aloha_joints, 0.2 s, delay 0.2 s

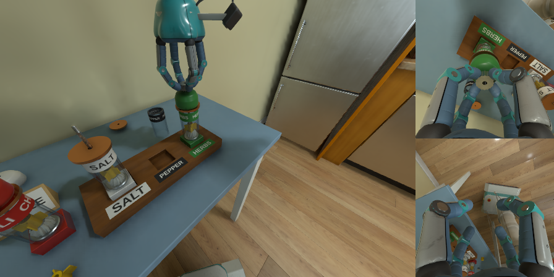R joints 77 110 -70 131 -71 85 76, 296 -414 1124, -1 0 -100, -80 59 1, 49, tips 0 -31 123, 32 0 123, 0 31 123, -32 0 123. L joints 93 15 -82 71 -85 82 -87, 457 -37 1018, -1 0 -100, -94 -33 0, 20, tips 0 16 122, 16 0 122, 0 -17 122, -16 0 122. Torso joints 527. Base. Head -13 42. Camera 158 -19 1128, 73 -16 -67, -22 -98 0
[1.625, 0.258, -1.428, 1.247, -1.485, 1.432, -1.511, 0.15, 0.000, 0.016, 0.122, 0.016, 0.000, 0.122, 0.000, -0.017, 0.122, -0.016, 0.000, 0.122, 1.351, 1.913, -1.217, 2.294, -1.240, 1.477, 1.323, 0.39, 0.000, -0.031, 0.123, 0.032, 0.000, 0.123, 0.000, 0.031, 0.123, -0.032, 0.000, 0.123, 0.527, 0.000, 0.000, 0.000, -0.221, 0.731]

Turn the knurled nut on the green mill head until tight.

[1.621, 0.257, -1.421, 1.246, -1.490, 1.438, -1.765, 0.03, 0.000, -0.002, 0.111, -0.010, 0.000, 0.104, 0.000, 0.011, 0.105, 0.011, 0.000, 0.104, 1.351, 1.913, -1.217, 2.295, -1.240, 1.477, 1.323, 0.39, 0.000, -0.031, 0.123, 0.032, 0.000, 0.123, 0.000, 0.032, 0.123, -0.032, 0.000, 0.123, 0.527, 0.000, 0.000, 0.000, -0.222, 0.729]
